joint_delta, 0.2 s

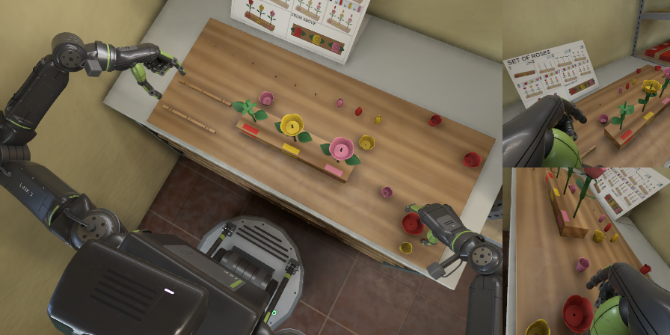R joints 71 82 -84 94 120 -55 -50, 423 -382 62, -10 9 -99, 65 76 1, 50, tips 15 3 125, 15 91 126, 6 44 74, -10 41 66, -22 39 59. L joints 69 88 -53 107 121 -62 9, 416 316 270, -10 -52 -84, -95 30 -7, 45, tips 15 -6 124, 15 -87 126, 7 -44 74, -10 -40 66, -21 -40 59. Torso joints 381. Base. Camera 231 -142 1017, 12 22 -97, 49 -86 -14

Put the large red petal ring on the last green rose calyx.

R482489495488504519485501t500500500i500500500m500500500r500500499l500500500 L500500500500500500500501t500500500m500500499r500500500l500500500 B500500500
